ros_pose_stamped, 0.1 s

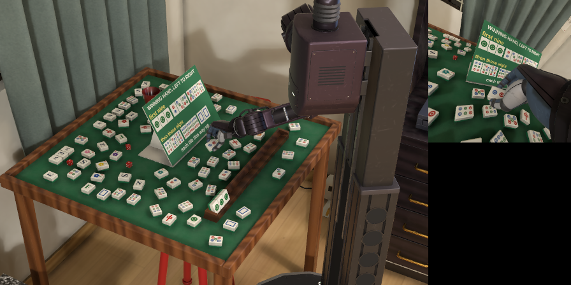R 308 -261 96, 37 -10 -92, 45 -85 28, 13, tips 12 20 105, 12 55 105, 6 37 54, -8 33 49, -18 34 44. Base. Camera 476 1558 1367, -8 -82 -57, -100 10 0
pose: {position: {x: 0.3084, y: -0.2606, z: 0.0956}, orientation: {x: 0.946, y: 0.258, z: 0.169, w: 0.100}}
gripper: {position: 0.0130}
thumb: {thumb_x: 0.0125, thumb_y: 0.0205, thumb_z: 0.1046}
index: {index_x: 0.0124, index_y: 0.0554, index_z: 0.1053}
middle: {middle_x: 0.0055, middle_y: 0.0366, middle_z: 0.0540}
ring: {ring_x: -0.0084, ring_y: 0.0334, ring_z: 0.0490}
little: {little_x: -0.0177, little_y: 0.0336, little_z: 0.0437}
base: {forward: 0.0000, left: 0.0000, turn_left: 0.000}

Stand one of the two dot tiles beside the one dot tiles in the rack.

pose: {position: {x: 0.2988, y: -0.2333, z: 0.0993}, orientation: {x: 0.896, y: 0.408, z: 0.113, w: 0.135}}
gripper: {position: 0.0000}
thumb: {thumb_x: 0.0144, thumb_y: 0.0394, thumb_z: 0.0994}
index: {index_x: 0.0152, index_y: 0.0374, index_z: 0.0994}
middle: {middle_x: 0.0055, middle_y: 0.0376, middle_z: 0.0529}
ring: {ring_x: -0.0084, ring_y: 0.0344, ring_z: 0.0480}
little: {little_x: -0.0175, little_y: 0.0338, little_z: 0.0434}
base: {forward: -0.0001, left: 0.0000, turn_left: 0.000}
